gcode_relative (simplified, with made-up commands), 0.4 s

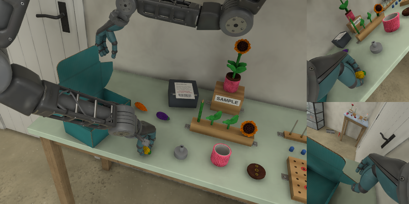R 430 95 999, -17 0 -99, 83 54 -14, 39, tips 15 20 124, 21 74 126, 4 74 125, -12 75 122. L 96 70 796, 0 1 -100, -55 84 1, 18, tips 15 -29 124, 21 -61 125, 4 -62 125, -13 -60 121. Base. Camera -440 314 1452, 71 -35 -61, -40 -91 5

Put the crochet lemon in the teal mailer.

T1 G91 G1 X0.0 Y0.0 Z0.0 A0.0 B0.0 C0.0 S39.4
T2 G91 G1 X-0.1 Y-0.4 Z27.7 A0.0 B0.0 C0.0 S0.0
T2 M100 (thumb) 1.1 -9.9 -2.2
T2 M100 (index) -0.9 4.8 -1.0
T2 M100 (middle) 0.5 3.0 -1.1
T2 M100 (ring) 0.0 1.8 0.0
